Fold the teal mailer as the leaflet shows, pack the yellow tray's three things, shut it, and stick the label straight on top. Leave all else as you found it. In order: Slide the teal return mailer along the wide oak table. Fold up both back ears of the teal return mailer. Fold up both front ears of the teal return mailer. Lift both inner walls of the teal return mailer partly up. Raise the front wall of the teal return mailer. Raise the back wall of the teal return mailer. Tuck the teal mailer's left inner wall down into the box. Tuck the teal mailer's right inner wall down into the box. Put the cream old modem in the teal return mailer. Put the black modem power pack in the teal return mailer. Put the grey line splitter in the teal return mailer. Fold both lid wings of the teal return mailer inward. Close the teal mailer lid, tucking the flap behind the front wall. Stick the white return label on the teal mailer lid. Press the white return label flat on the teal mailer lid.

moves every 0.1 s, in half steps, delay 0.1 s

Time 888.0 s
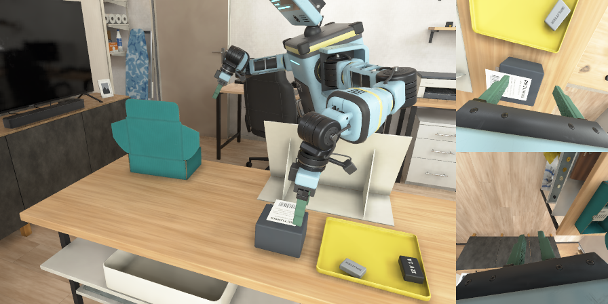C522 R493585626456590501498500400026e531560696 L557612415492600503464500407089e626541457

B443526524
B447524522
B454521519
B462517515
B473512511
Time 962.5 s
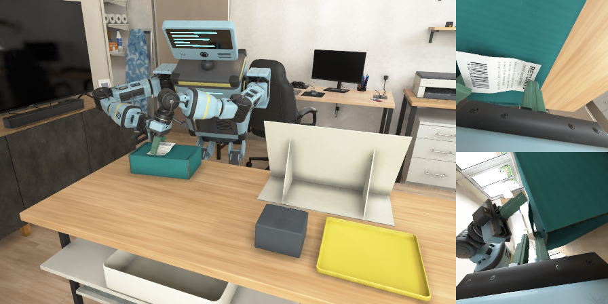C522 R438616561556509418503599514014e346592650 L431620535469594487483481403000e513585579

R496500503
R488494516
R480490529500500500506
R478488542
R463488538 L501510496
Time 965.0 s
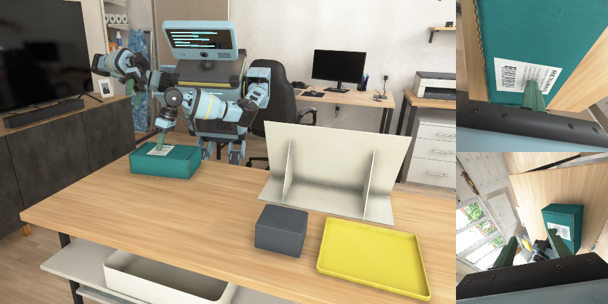C522 R404577577500561421522577560061e343553668 L433620546469594488483482403000e520589577

R481594509518520501505e499544466 L507502535
R481606509518520501500e499542470 L503518522
R485586506514516502500 L501524506
R492546503508508501500
L500506498
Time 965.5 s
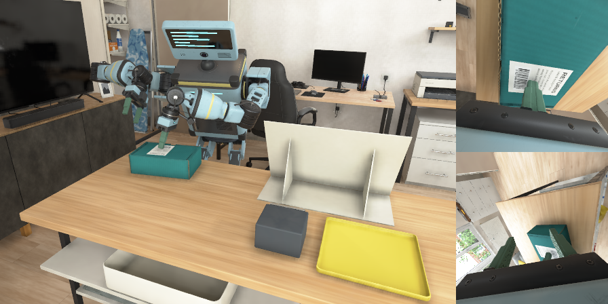C522 R399600580485574435533566567070e343562659 L434621552469594487483481403000e523591577

L500494498
L503488508
L508488529
L510500537
L503518522
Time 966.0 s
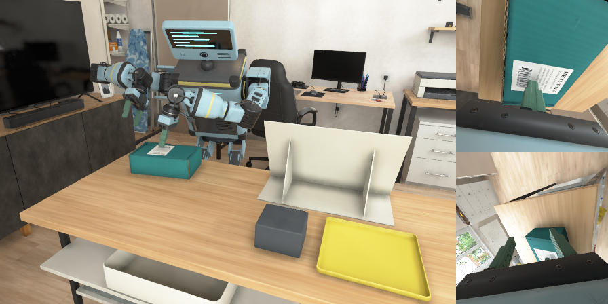C522 R399601580485574435533566568070e343562659 L436619556469594488483482403000e524592576

L501524506
L500516500
hold
hold
L500492500
L504472499500500498520
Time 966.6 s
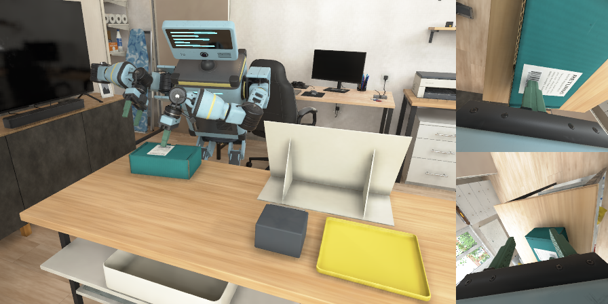C522 R399601580485574435533566568070e343562659 L436621557469594487483481403000e525593576

L523442494500500500500e515464492
R500498502 L549428491500500500528
L583440489500496498500
L610462491499490494513
L622472492497488494500
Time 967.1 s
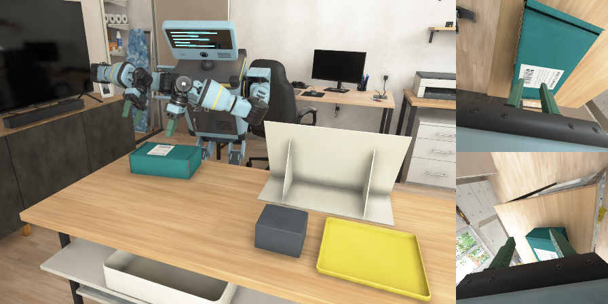C522 R399601580485574435533566568070e343562660 L449607556471595486485481403039e537586574

L624474493497488492513e611472501
L625476495499488492500e610462508
L622474494499488492512e612456517
L624474493499488492500e605464525
L616474494499488494500e591476529
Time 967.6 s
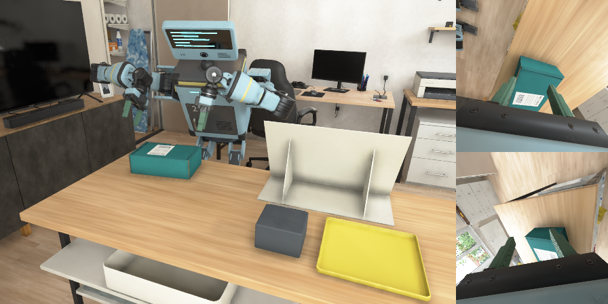C522 R399601580485574435533566568070e343562660 L482600553478596481495479402069e566578577

L572486497
L526496498500498498500
hold
hold
hold
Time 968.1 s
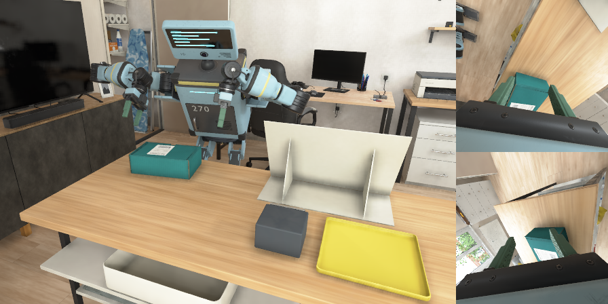C522 R399601580485574435533566568070e343562660 L494598553481596479498479402069e573577579

hold
hold
hold
hold
hold
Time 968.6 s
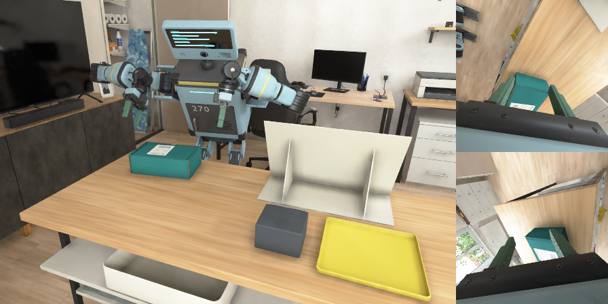C522 R399601580485574435533566568070e343562660 L494597553481596479498479402069e573577579

hold
hold
hold
hold
hold
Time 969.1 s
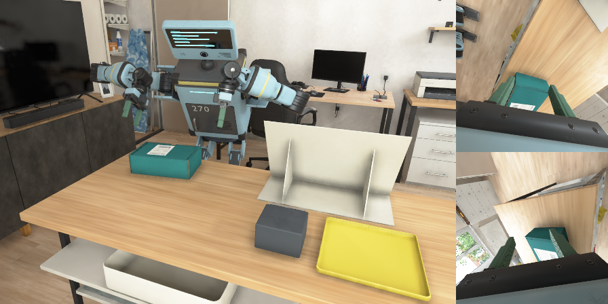C522 R399601580485574435533566568070e343562660 L495597553481596479498479402069e573577579

done
